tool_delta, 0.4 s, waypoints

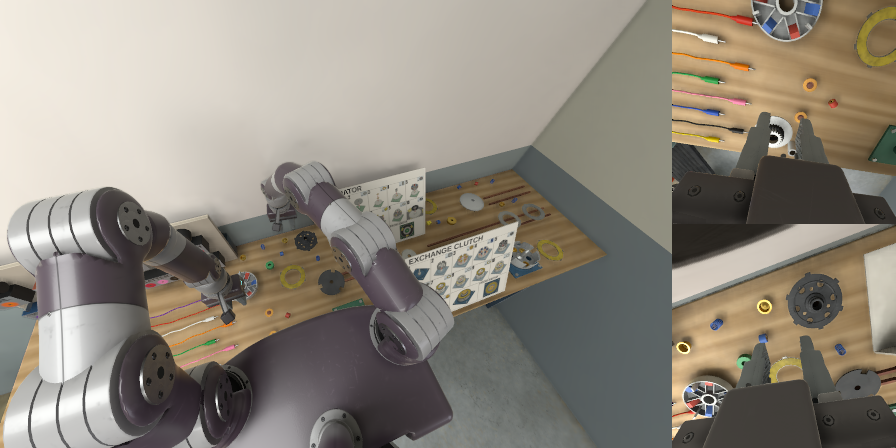R -188 755 518, 0 100 5, 98 -1 19, 34. L -293 708 212, 0 100 -1, 94 0 34, 29. Base. Camera 1754, 0 82 57, 100 0 0

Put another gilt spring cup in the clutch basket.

R518478581501512504500 L500500500 B500500500
